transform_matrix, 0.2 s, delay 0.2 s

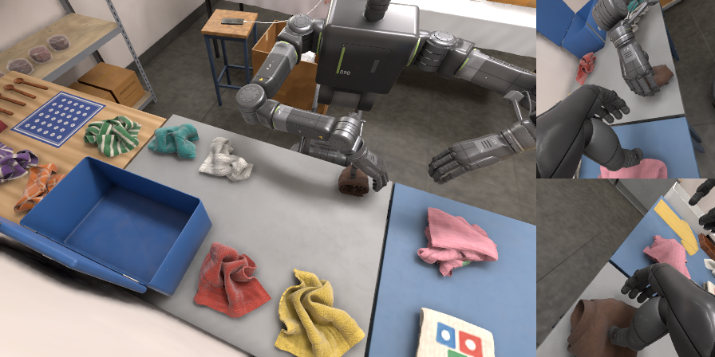R 455 88 828, 0 4 -100, 3 100 4, 52, tips 16 12 124, 21 79 125, 4 80 125, -13 80 121, -28 82 110. L 478 258 966, 0 0 -100, -26 97 0, 55, tips 14 -12 125, 21 -82 125, 4 -82 126, -13 -82 122, -28 -85 109. Base. Camera 964 -108 1514, -53 -14 -84, -25 97 0
right matrix: -0.999 0.034 0.004 0.455 0.034 0.999 0.041 0.088 -0.003 0.042 -0.999 0.828; gripper: 0.052; thumb: 0.016 0.012 0.124; index: 0.021 0.079 0.125; middle: 0.004 0.080 0.125; ring: -0.013 0.080 0.121; little: -0.028 0.082 0.110
left matrix: -0.966 -0.260 0.001 0.478 -0.260 0.966 0.000 0.258 -0.001 0.000 -1.000 0.966; gripper: 0.055; thumb: 0.014 -0.012 0.125; index: 0.021 -0.082 0.125; middle: 0.004 -0.082 0.126; ring: -0.013 -0.082 0.122; little: -0.028 -0.085 0.109
base: 0.000 0.000 0.000

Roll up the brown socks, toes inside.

right matrix: -0.999 0.033 0.002 0.454 0.033 0.996 0.087 0.086 0.001 0.087 -0.996 0.847; gripper: 0.051; thumb: 0.015 0.014 0.125; ring: -0.012 0.080 0.121
left matrix: -0.966 -0.260 0.001 0.478 -0.260 0.966 0.001 0.258 -0.001 0.001 -1.000 0.966; thumb: 0.015 -0.011 0.125; ring: -0.012 -0.083 0.122
